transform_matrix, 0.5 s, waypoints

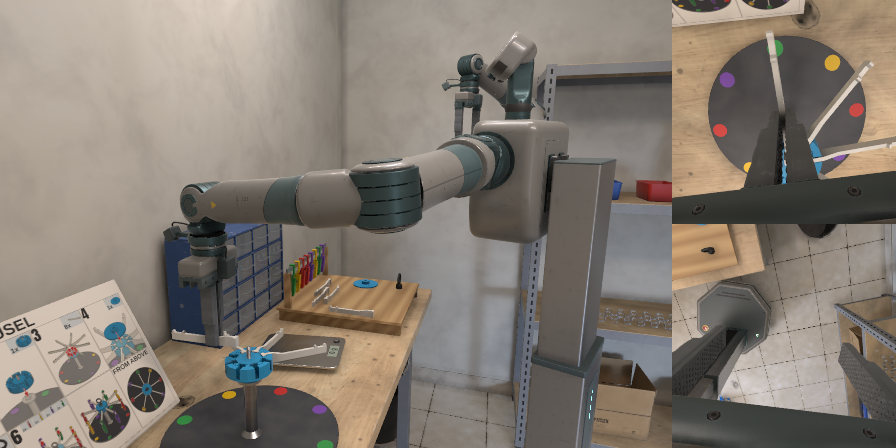R 337 -351 549, 0 0 -100, 0 -100 0, 128. L 348 744 195, 0 -1 -100, 40 -92 1, 5. Base. Camera -336 1221 571, 62 -76 -19, -78 -63 0
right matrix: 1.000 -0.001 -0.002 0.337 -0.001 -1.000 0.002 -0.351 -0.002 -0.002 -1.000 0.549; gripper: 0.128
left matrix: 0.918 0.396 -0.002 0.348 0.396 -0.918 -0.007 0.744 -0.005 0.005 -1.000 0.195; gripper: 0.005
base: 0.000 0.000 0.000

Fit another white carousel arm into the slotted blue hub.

left matrix: 0.916 0.402 0.001 0.346 0.402 -0.916 0.000 0.749 0.001 0.001 -1.000 0.185; gripper: 0.000
